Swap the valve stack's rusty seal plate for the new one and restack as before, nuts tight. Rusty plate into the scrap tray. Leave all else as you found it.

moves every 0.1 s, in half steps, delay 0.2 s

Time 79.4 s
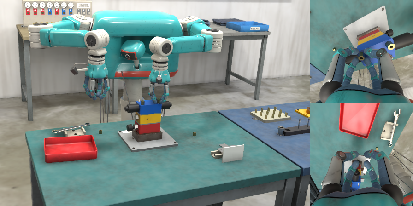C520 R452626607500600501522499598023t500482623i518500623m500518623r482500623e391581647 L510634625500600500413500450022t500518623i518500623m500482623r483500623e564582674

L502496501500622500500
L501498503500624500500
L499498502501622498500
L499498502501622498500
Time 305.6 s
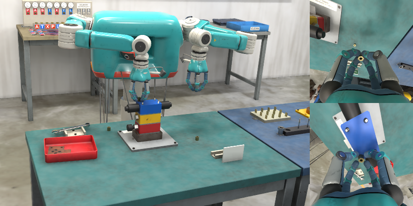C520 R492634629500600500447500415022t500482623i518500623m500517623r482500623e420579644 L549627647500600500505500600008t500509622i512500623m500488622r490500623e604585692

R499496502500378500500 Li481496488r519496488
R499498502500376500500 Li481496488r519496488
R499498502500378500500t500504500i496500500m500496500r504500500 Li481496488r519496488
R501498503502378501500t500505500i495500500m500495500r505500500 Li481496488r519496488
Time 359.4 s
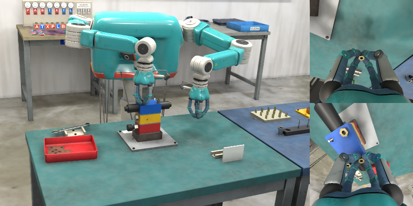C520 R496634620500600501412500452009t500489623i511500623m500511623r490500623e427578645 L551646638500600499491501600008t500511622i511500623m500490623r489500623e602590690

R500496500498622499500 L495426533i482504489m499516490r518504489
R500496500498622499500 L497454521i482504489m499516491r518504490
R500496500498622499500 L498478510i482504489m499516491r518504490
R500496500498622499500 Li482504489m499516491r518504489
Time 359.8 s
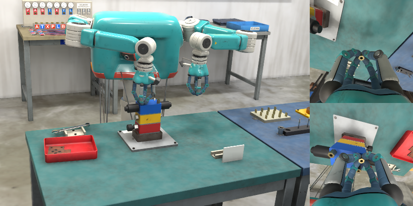C520 R496634620500600500408500538009t500489623i511500623m500511623r490500623e427577645 L550628646500600500495500600008t500511622i511500623m500490623r489500622e605582692

R500496500500622500500 L500498500500502500500i482504489m499516490r518504489
R500496500499622502500 Li482504489m499516490r518504489
R499496502499622502500 Li482504489m499516490r518504489
R499496502498624499500 Li482504489m499516491r518504489
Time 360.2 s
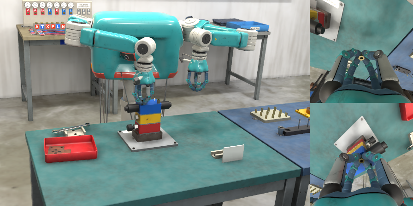C520 R496634620500600501472500596009t500489623i511500623m500511623r490500623e428576645 L550627647500600500496500600008t500511622i511500623m500490623r489500622e605582692

R499496502498622499500 Li482504489m499516491r518504489
R499496502499622502500 Li482504489m499516491r518504489
R499496502499622502500 Li482504489m499516491r518504489
R499496502498622499500 Lt500486491i482504489m499516490r518504489
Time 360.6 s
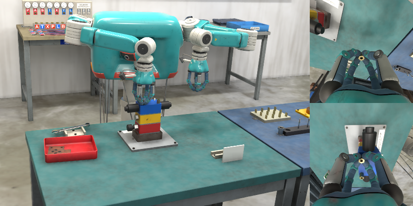C520 R496634620500600500558500582009t500489623i511500623m500511623r490500623e428575646 L550627647500600500496500600008t500511622i511500623m500490623r489500622e605582692

R499496502498622499500 Li482504489m499516490r518504489
R499496502500596500500t500507497i490500495m500490495r510500495 Li482504489m499516490r518504489
R499494502500548500500t500499500i499500500m500499500r501500500 Lt500486492i482504489m499516491r518504489
R499494502500486500500t500499500i501500500m500501500r499500500 Li482504489m499516491r518504489
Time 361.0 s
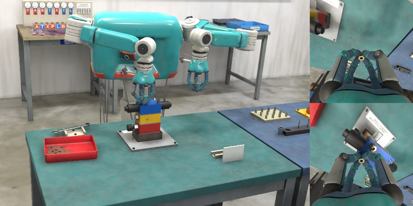C520 R496634620500600500600500508009t500489623i511500623m500511623r490500623e428573646 L550627647500600500496500600008t500511622i511500623m500490623r489500622e605582692

R501494503500426500500t500497500i502500500m500503500r497500500 Li482504489m499516491r518504489
R501496503500392500500t500497499i503500499m500503499r496500499 Li482504489m499516491r518504489
R499498502500380500500t500496499i504500499m500504499r496500499 Li482504489m499516491r518504489
R499498502502378501500t500498500r497500500 Li482504489m499516491r518504489
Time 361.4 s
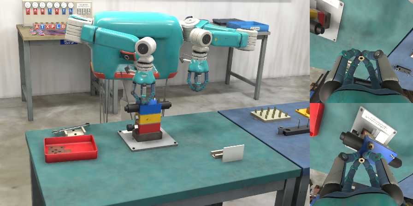C520 R496634620500600500595500530014t500486623i514500624m500513624r488500623e428574646 L550627647500600500496500600008t500511622i511500623m500490623r489500622e605582692

R499498502502378501500m500503500r497500500 Li482504489m499516491r518504489
R499498502500378500500r497500500 Li482504489m499516490r518504489
R498498504500378500500t500499500r498500500 Li482504489m499516490r518504489
R498498504500378500500 Li482504489m499516490r518504489
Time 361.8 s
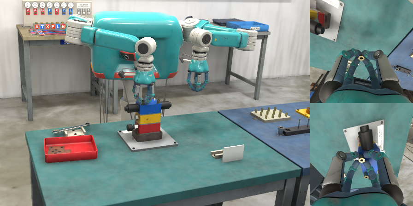C520 R496634620500600500536500593020t500483623i517500623m500517623r484500623e428576646 L550627647500600500496500600008t500511622i511500623m500490623r489500622e605582692

R501498503502378501500 Li482504489m499516491r518504489
R499498502502378501500 Li482504489m499516491r518504489
R499498502500376500500 Li482504489m499516491r518504489
R499496502501378498500 Li482504489m499516491r518504489
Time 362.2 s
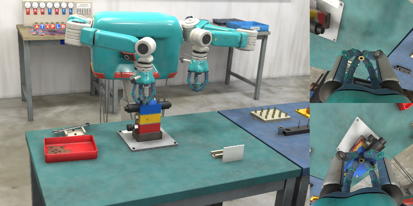C520 R496634620499600500450500586021t500482623i517500623m500517623r483500623e428577645 L550627647500600500496500600008t500511622i511500623m500490623r489500622e605582692

R499496502500378500500 Li482504489m499516491r518504489
R499498502500378500500 Li482504489m499516491r518504489
R501498503502378501500 Li482504489m499516491r518504489
R499496502502378501500 Li482504489m499516491r518504489
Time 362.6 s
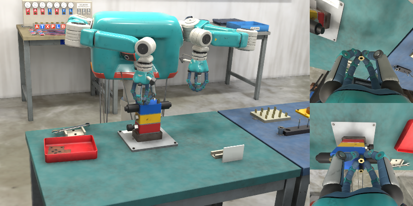C520 R496634620500600500401500514022t500482623i517500623m500517623r483500623e427578645 L550627647500600500496500600008t500511622i511500623m500490623r489500622e605582692

R499496502500378500500 Li482504489m499516491r518504489
R499498502500378500500 Li482504489m499516490r518504489
R499498502502378501500 Li482504489m499516490r518504489
R499498502502378501500 Li482504489m499516490r518504489
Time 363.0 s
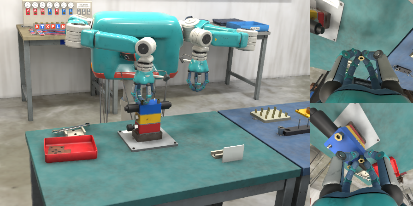C520 R496634620500600500427500432022t500482623i517500623m500517623r483500623e427578645 L550627647500600500496500600008t500511622i511500623m500490623r489500622e605582692

R501498503503378499500 Li482504489m499516491r518504489
R499498502501378498500 Li482504489m499516491r518504489
R499498502500378500500 Li482504489m499516491r518504489
R499496502500378500500t500504500i496500500m500496500r504500500 Li482504489m499516491r518504489
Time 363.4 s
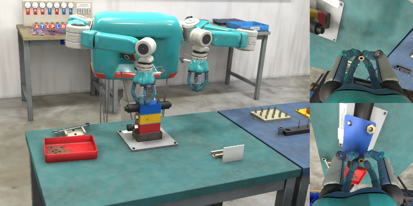C520 R496634620500600500508500400022t500482623i517500623m500517623r483500623e427579645 L550627647500600500496500600008t500511622i511500623m500490623r489500622e605582692

R501496503502378501500 Li482504489m499516491r518504489
R499496502500404500500t500504500m500496500 Li482504489m499516491r518504489
R499498502500452500500t500504500i496500500m500495500r504500500 Li482504489m499516491r518504489
Rt500504500i496500500m500495500r504500500 Li482504489m499516490r518504489
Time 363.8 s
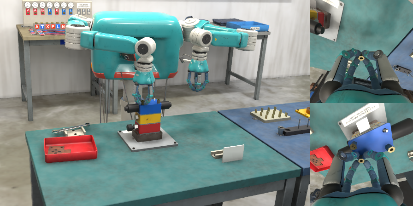C520 R496634620500600500582500442016t500486623i515500623m500515623r486500623e427580645 L550627647500600500496500600008t500511622i511500623m500490623r489500622e605582692

Rt500504500i500500501m500495500r504500500 Li482504489m499516490r518504489
R501496503500500500500t500501500i498500499m500498499r502500499 Li482504489m499516490r518504489
Rt500505497i491500495m500491495r509500495 Li482504489m499516491r518504489
Rt500510494i483500491m500484491r515500491 Li482504489m499516491r518504489
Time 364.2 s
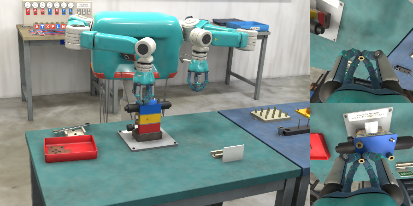C520 R496634620500600500588500453010t500488624i513500624m500512624r487500624e427580645 L550627647500600500496500600008t500511622i511500623m500490623r489500622e605582692

Rt500509494i486500492m500486492r514500492 Li482504489m499516491r518504489
Rt500508495i487500493 Li482504489m499516491r518504489
Rt500508495 Li482504489m499516491r518504489
Rr514500492 Li482504489m499516491r518504490
Rt500509495i486500492 Li482504489m499516491r518504490
Rm500486492r515500492 Li482504489m499516491r518504490
Li482504489m499516491r518504489
R501494503500508500500t500510495i485500492m500485491r515500491 Li482504489m499517491r518504489
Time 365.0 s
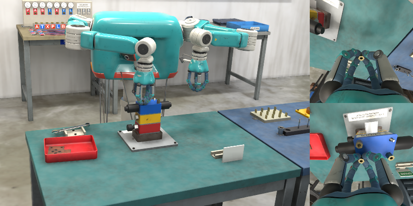C520 R496634620500600500588500453008t500489622i512500623m500511623r488500623e427580645 L550627647500600500496500600008t500511622i511500623m500489623r489500623e605582692

R501494503500550500500r516500491 Li482504489m499517491r518504489
R501496503498594499500t500510494i485500491 Li482504489m499517490r518504489
R501496503497616501500t500511494i485500491m500484491 Li482504489m499517490r518504489
R501496503498622499500t500512493i484500490m500483489r518500489 Li482504489m499517490r518504489
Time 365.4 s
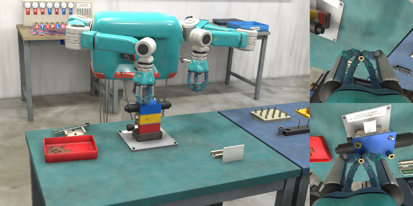C520 R496634620500600500574500433008t500489623i511500623m500510623r489500623e427580645 L550627647500600500496500600008t500510622i511500623m500489623r489500623e605582692

R501496503498622499500i483500490 Lt500487492i482504489m499517490r518504489
R501496503500622500500 Li482504489m499517490r518504489
R501496503500622500500 Li482504489m499517490r518504489
R501494503498622499500 Li482504489m499517490r518504489
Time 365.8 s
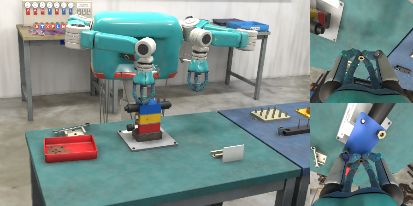C520 R496634620500600500495500400008t500489622i511500622m500510623r489500623e428579645 L550627647500600500496500600008t500511622i511500623m500490623r489500623e605582692

R501494503498622499500 Li482504489m499517490r518504489
R501496503498622499500 Li482504489m499517490r518504489
R501496503498622499500 Li482504489m499517490r518504489
R501494503498622499500 Li482504489m499517490r518504489
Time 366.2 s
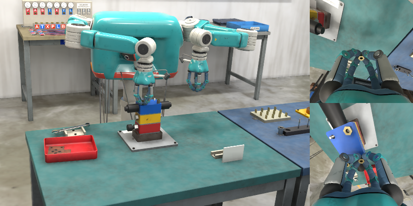C520 R496634620500600500419500442008t500490622i511500622m500511623r489500622e427578645 L550627647500600500496500600008t500511622i511500623m500490623r489500623e605582692

R501494503500622500500 Li482504489m499517490r518504489
R501496503500622500500 Li482504489m499517490r518504489
R501496503497622501500 Li482504489m499517490r518504489
R501494503497624501500 Li482504489m499517490r518504489
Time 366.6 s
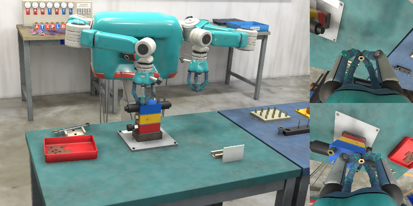C520 R496635620500600500404500527008t500490622i511500622m500511623r489500622e427578645 L550627647500600500496500600008t500511622i511500623m500490623r489500623e605582692

R501496503498624499500 Li482504489m499517490r518504489
R501496503498622499500 Li482504489m499517489r518504489
R501494503500622500500 Li482504489m499517489r518504489
R501496503500622500500 Li482504489m499517490r518504489
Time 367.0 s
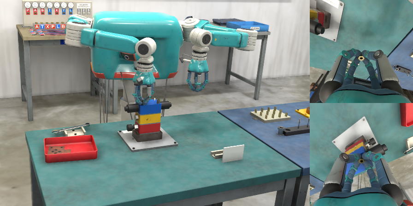C520 R496635620500600500462500592008t500490622i511500623m500511623r489500622e428577645 L550627647500600500496500600008t500511622i511500623m500490623r489500623e605582692

R501496503498622499500 Li482504489m499517490r518504489
R501494503498622499500 Li482504489m499517490r518504489
R501494503500622500500 Li482504489m499517490r518504489
R499496502500622500500 Li482504489m499517490r518504489
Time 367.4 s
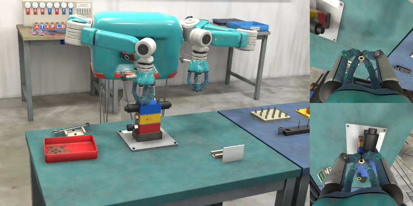C520 R496635620500600500548500588008t500489622i511500622m500510622r489500622e428575646 L550627647500600500496500600008t500511622i511500623m500490623r489500623e605582692

R501496503498622499500 Li482504489m499517490r518504489
R501494503498614499500t500509495i487499493m499487493r514499493 Li482504489m499517490r518504489
R501494503500572500500t500503499i495500498m500495498r505500498 Li482504489m499517490r518504489
R501494503500520500500t500499500i501500500m500501500r499500500 Li482504489m499517490r518504489
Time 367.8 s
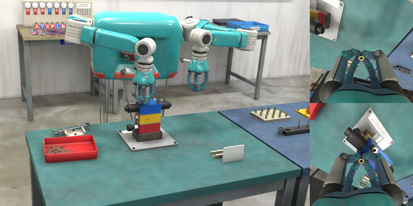C520 R496635620500600500598500518008t500489622i511500622m500510622r489500622e428574646 L550627647500600500496500600008t500511622i511500623m500490623r489500623e605582692

R501494503500456500500t500498500i502500500m500502500r498500500 Li482504489m499517490r518504489
R499494502500406500500t500497499i503500499m500503499r497500499 Li482504489m499517490r518504489
R499496502500382500500t500497499i503500499m500504499r497500499 Li482504489m499517490r518504489
R499498502502378501500i503500500m500504500 Li482504489m499517490r518504489
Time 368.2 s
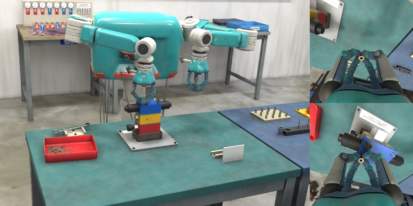C520 R496634620500600500598500520012t500486623i513500623m500512623r487500623e428574646 L550627647500600500496500600008t500511622i511500623m500490623r489500623e605582692

R499498502502378501500 Li482504489m499517490r518504489
R499498502500378500500m500503501 Li482504489m499517490r518504489
R499498502500378500500t500499501r499500501 Li482504489m499517490r518504489
R499498502500378500500i501500501r499500501 Li482504489m499517490r518504489
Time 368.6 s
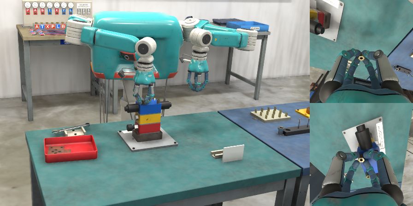C520 R496634620500600501546500589018t500484622i516500623m500515622r484500622e428576646 L550627647500600500496500600008t500511622i511500623m500490623r489500623e605582692

R499498502500378500500r499500501 Li482504489m499516490r518504489
R498498504500378500500t500499500i501500500r499500500 Li482504489m499516490r518504489
R499496502500378500500 Li482504489m499516490r518504489
R499498502502378501500m500502501 Li482504489m499517490r518504489
